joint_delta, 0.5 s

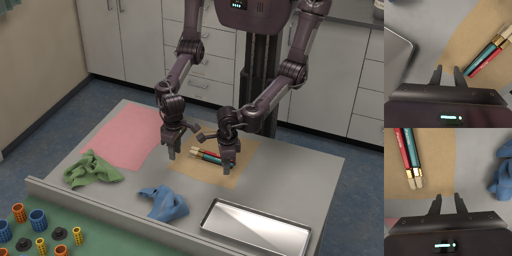R joints 17 -4 -6 75 -39 -93 -44, 518 -116 906, 0 0 -100, 100 0 0, 31. L joints 21 -5 -10 69 -51 -91 1, 515 76 904, 0 0 -100, -88 -48 0, 29. Torso joints 900. Base. Camera 1699 501 2069, -71 -33 -62, -41 91 -1

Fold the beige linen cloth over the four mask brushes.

R515510460455520540515500 L548530452421438567381500 B500500500
